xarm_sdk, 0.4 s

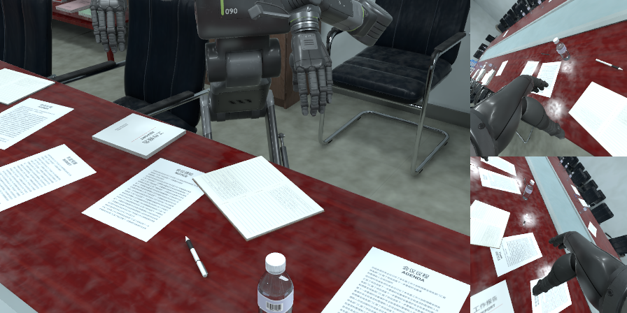R 382 -338 367, 0 0 -100, 100 -1 0, 96, tips 15 -12 123, 21 106 124, 4 106 125, -13 107 122, -28 104 102. L 617 55 284, 0 0 -100, -100 0 0, 96, tips 15 12 123, 21 -106 124, 4 -106 125, -13 -107 122, -28 -104 102. Camera 1675 -189 796, -85 7 -52, 11 99 -4
right.set_servo_cartesian([381.5, -338.1, 366.8, 180.0, -0.2, 89.4])
right.set_gripper_position(850)
right.move_thumb(14.9, -12.0, 123.1)
right.move_index(21.1, 105.6, 124.2)
right.move_middle(3.9, 106.3, 125.3)
right.move_ring(-12.5, 106.7, 121.6)
right.move_little(-28.2, 104.3, 102.2)
left.set_servo_cartesian([617.1, 54.8, 283.9, 180.0, 0.0, -90.0])
left.set_gripper_position(850)
left.move_thumb(15.0, 12.0, 123.1)
left.move_index(21.1, -105.6, 124.2)
left.move_middle(3.9, -106.2, 125.3)
left.move_ring(-12.6, -106.9, 121.5)
left.move_little(-28.2, -104.4, 102.2)

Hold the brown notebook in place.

right.set_servo_cartesian([390.1, -370.4, 326.1, 180.1, -1.7, 84.9])
left.set_servo_cartesian([617.0, 54.7, 283.9, 180.0, 0.0, -90.0])
